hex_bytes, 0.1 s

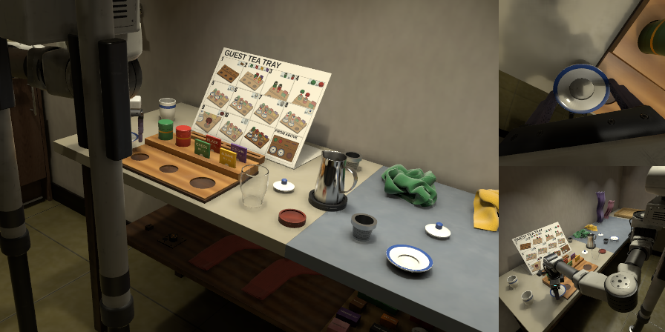R -332 554 1340, 0 100 0, 99 0 15, 94. Base. Camera 611, 3 42 91, 100 -7 0

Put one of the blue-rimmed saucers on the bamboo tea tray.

76F8A28398008008003D3800800800
